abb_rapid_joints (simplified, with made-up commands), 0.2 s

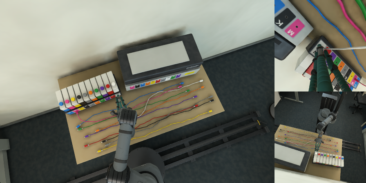R joints -43 71 75 128 7 -102 111, 640 0 71, 90 0 -44, -44 0 -90, 27. Torso joints 814. Base. Camera 316 -45 1303, 26 -8 -96, -32 -95 -1
MoveAbsJ [-43.1,71.2,75.3,128.2,7.1,-102.4,111.3], v10, fine, tool0;
g_MoveTo 26.5;
Set_torso [813.5];
Set_base [0.0,0.0,0.0];

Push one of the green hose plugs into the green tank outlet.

MoveAbsJ [-40.0,74.1,72.8,135.6,-0.7,-105.1,106.1], v200, fine, tool0;
Set_base [0.0,-0.2,0.0];
